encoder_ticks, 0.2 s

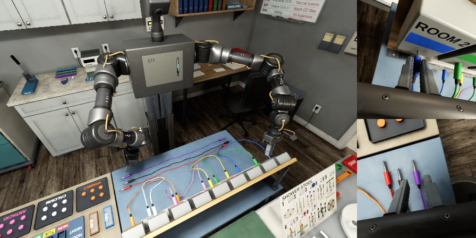R joints 71 19 -137 116 -77 -34 106, 296 -323 89, 2 -43 -90, -100 -4 0, 27. L joints 83 55 -109 83 -47 1 -50, 581 430 208, 26 -17 -95, 17 -96 22, 13. Torso joints 929. Base. Camera 952 -231 944, -72 27 -64, 36 93 -1
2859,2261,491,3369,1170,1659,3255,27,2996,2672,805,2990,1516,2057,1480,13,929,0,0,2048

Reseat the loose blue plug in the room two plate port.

2861,2261,495,3358,1175,1669,3239,27,2981,2638,805,2921,1533,2079,1461,0,929,0,0,2048
